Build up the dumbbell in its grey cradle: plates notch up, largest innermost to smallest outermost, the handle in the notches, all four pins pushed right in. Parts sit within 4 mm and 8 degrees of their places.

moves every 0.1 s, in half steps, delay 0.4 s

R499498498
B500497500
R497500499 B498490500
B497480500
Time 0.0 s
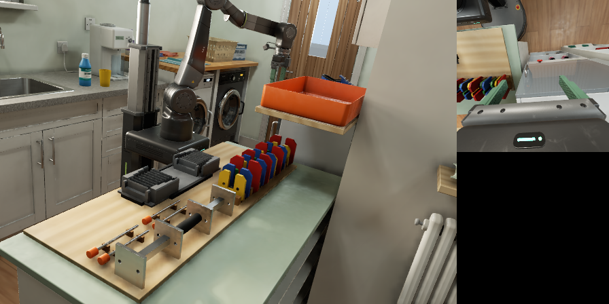C520 R565563671500600500549500587110e479481646

B495469500
B494460500
B493452501
B492446501
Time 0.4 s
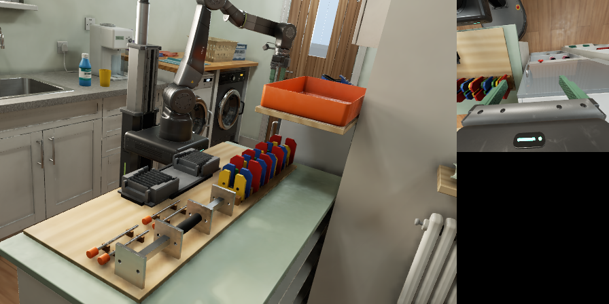C520 R562563668500600500549500587110e476481643

B491441500
B490437500
B490434501
B490434501
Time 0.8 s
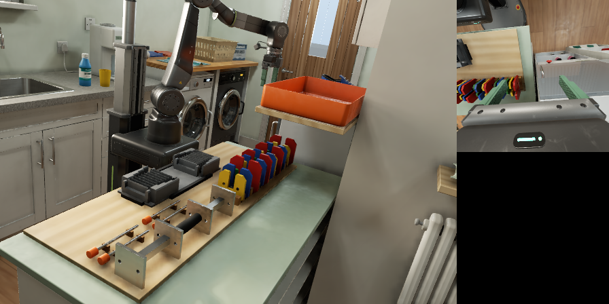C520 R549563651500600500549500587110e463481627

B490436500
B490439500
B491444500
B492450500
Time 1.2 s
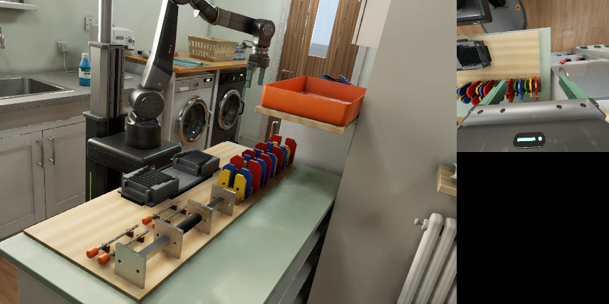C520 R531563629500600500549500587110e445481604

B494457501
B495465501
B496474500
B497484500
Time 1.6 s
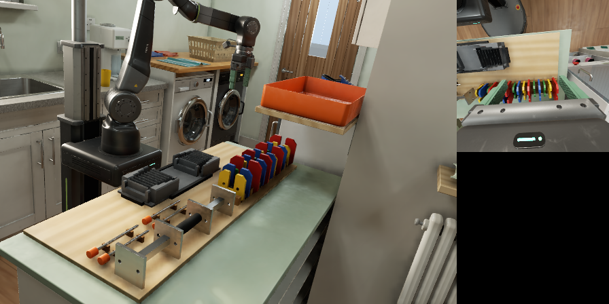C520 R515563609500600500549500587110e430481584

hold
hold
hold
hold
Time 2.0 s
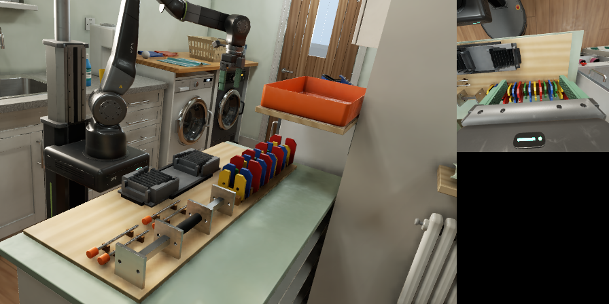C520 R508563599500600500549500587110e422481574

hold
R509510495500508500460
R525526493502520499460
R543542490502542499460
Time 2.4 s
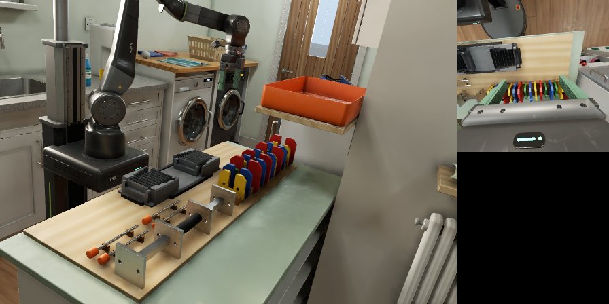C520 R508563600500600500549500587110e422481574

R556554485501562497500
R562560483502574495460
R560558484502580495475
R558554484502582495500
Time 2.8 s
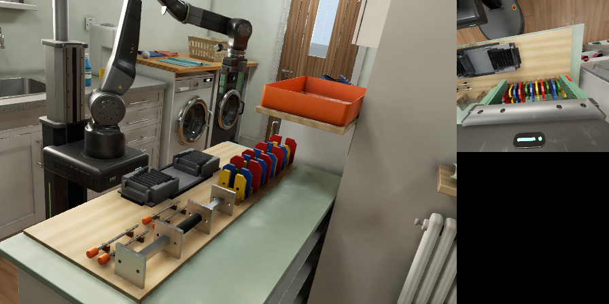C520 R514568598500600501563500578107e428483576

R556554485502584495500
R558556484500584494500
R561560481500582494500
R562562477500576494500
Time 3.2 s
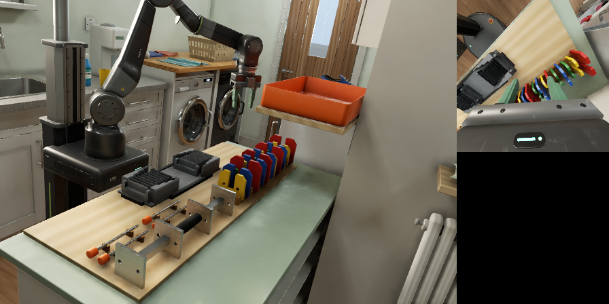C520 R527582595503600501596497529060e441487579

R559560475499564496500
R543550479499538496500
R526536484499514498500
R512518491
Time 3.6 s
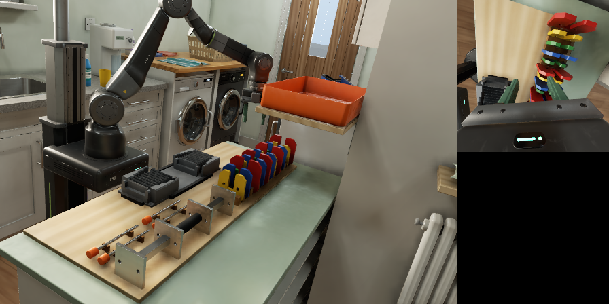C520 R541595591506600498594493467060e456495582

R505510496
R499504498
hold
hold
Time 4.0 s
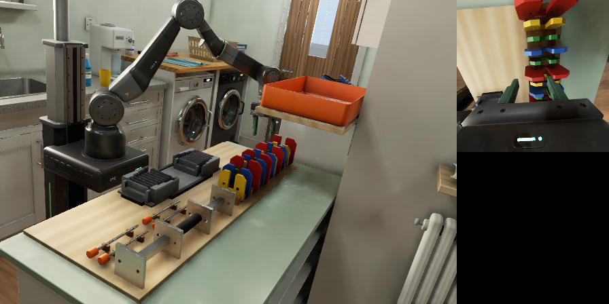C520 R549604587506600496587493451060e464500583

hold
hold
R495496498
R493496498
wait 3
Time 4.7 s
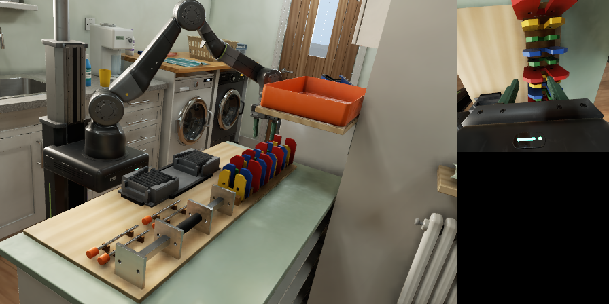C520 R549605587507600496587492451060e464501583

R497512497
R499526496499502498500
R500538496
R500542496
R501538497
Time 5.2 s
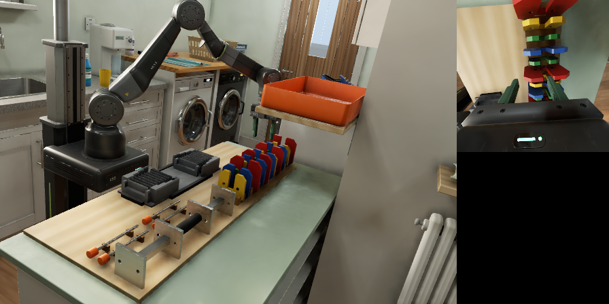C520 R549605587507600496587492451060e465501583

R497528499502500499480
R491514504
R485502506
hold
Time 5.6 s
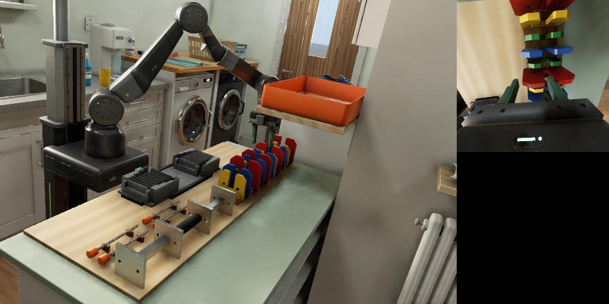C520 R549614586507600496587492451060e468504584

hold
R496496500
hold
hold
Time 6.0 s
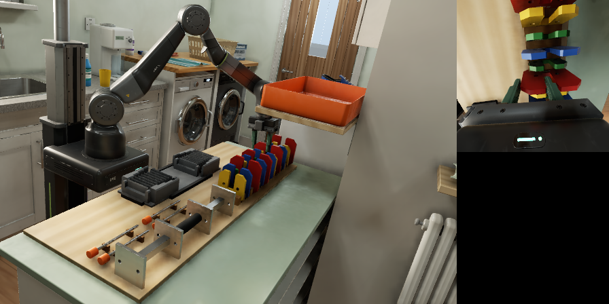C520 R548617587507600496587492451049e468504584

hold
R489482504
R476464511
R459442522
R441428531499498498500
R427426538
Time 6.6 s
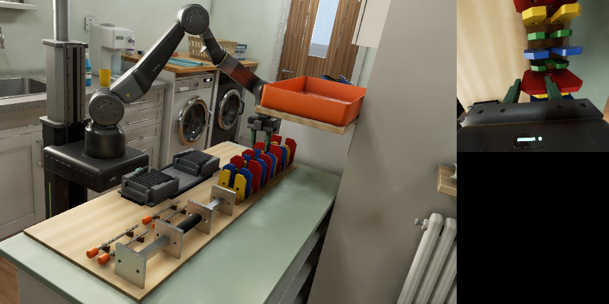C520 R547617587507600497587492451049e468503584

R421430541500500500500
R419434541
R419434539500500500500
R414436526500500500500
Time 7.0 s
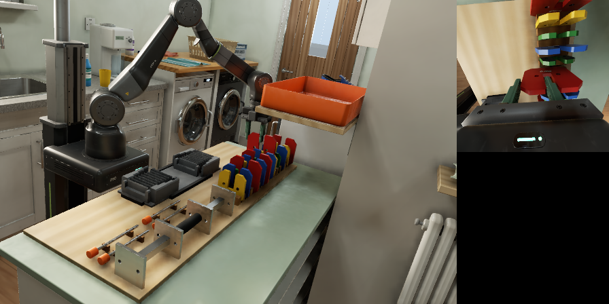C520 R537605593506600497587493451049e454494584

R409442507501500502500
R410454476
R412468450500500500500
R420482430500500500500
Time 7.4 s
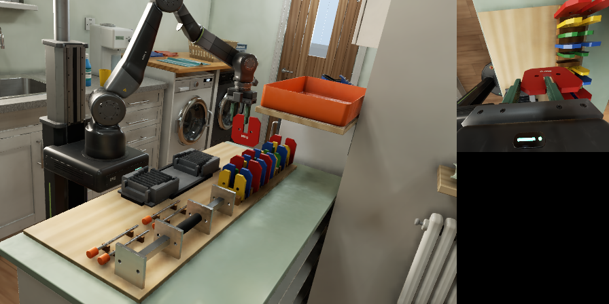C520 R519592602505600498587495451049e436486582

R426490419501498502500
R431494413
R432496412498500501500
R433502414
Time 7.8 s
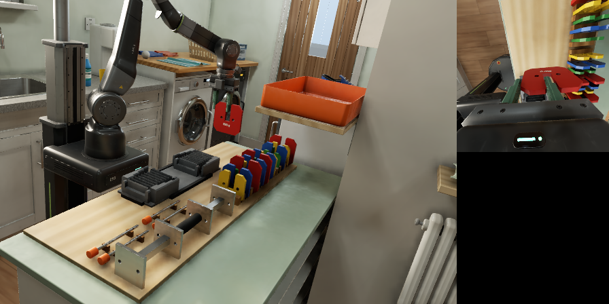C520 R500584596503600499587497451049e418480573

R437512419500500500500
R448536430
R462558446498500501500
R478560464498500501500
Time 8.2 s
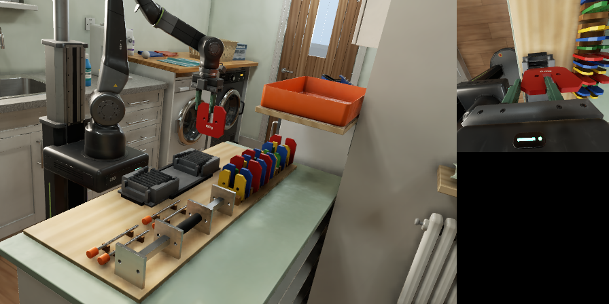C520 R484584578501600500587499451049e403479565

R487548477
R493530488
R498512494
R499502498
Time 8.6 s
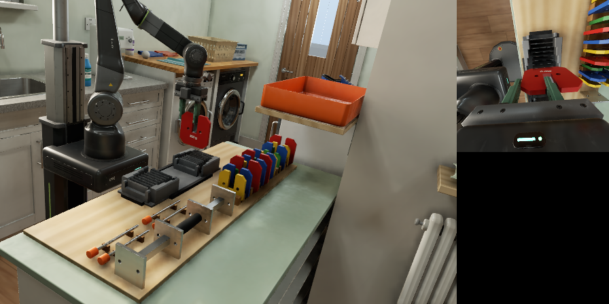C520 R474595564500600501587500451049e403479564

R499496498
hold
hold
hold
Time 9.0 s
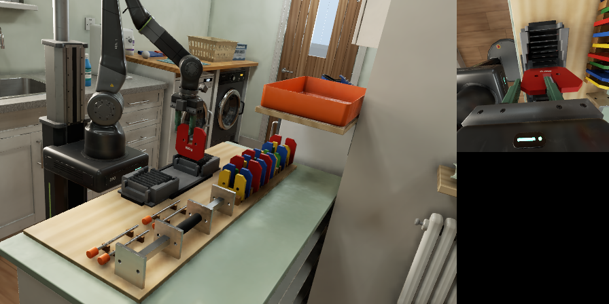C520 R473601562500600500587501451049e406479565

hold
R502496499
hold
hold
R499494498499500496500
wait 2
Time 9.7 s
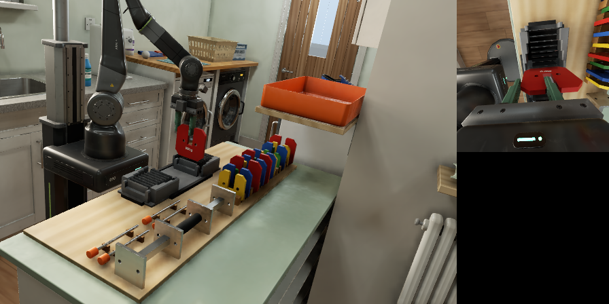C520 R473602562500600500587501451049e407479565

R502502499
R502512499
R500518500
R500522500
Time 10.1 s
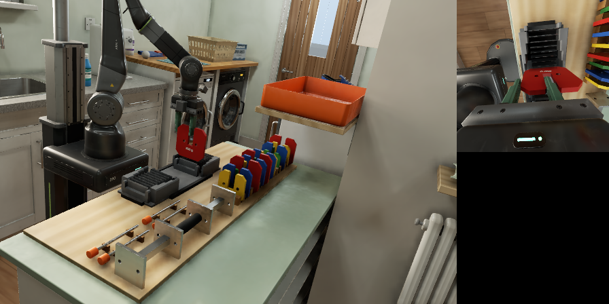C520 R473602562500600500587500451049e406479565

R499530498
R499536498
R500530500
R497526499498502501510
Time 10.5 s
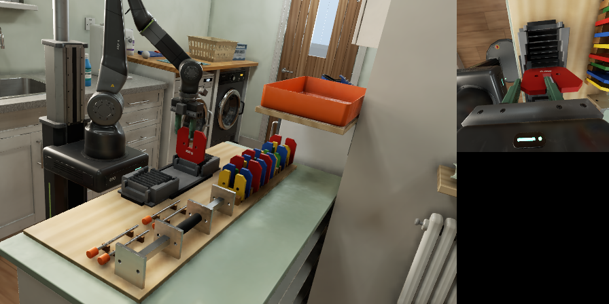C520 R473606562501600500587500451049e411479566

R497512499500500500508
hold
R497498499
R497500499
